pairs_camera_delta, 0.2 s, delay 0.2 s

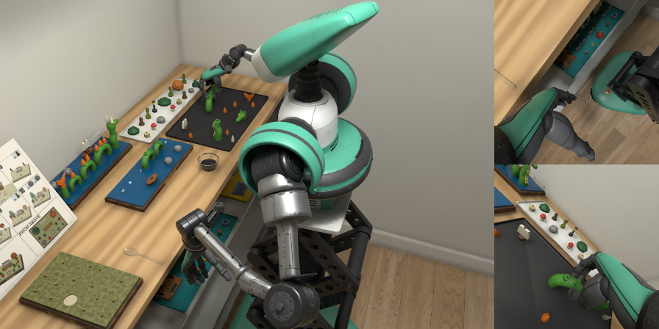R -148 -280 1914, -6 78 63, -98 -15 10, 17, tips 15 31 124, 24 63 125, 6 63 125, -10 42 57, -22 41 51. L -88 312 1321, 53 81 25, 61 -16 -78, 96, tips 15 12 123, 21 -106 124, 4 -106 125, -13 -107 122, -28 -104 102. Base. Camera 1035, 1 -79 -62

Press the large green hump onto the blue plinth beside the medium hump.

R: position x=-18 y=+7 z=-42 rotation rx=+0.0 ry=+0.6 rz=+0.5 grip=-14 thumb thumb_x=+3 thumb_y=+22 thumb_z=-8 index index_x=-1 index_y=-10 index_z=-4 middle middle_x=+0 middle_y=-10 middle_z=-4 ring ring_x=+0 ring_y=+0 ring_z=+0 little little_x=+0 little_y=+0 little_z=+0 | L: position x=+0 y=+0 z=+0 | base forward=+0 left=+0 turn_left=+0.0
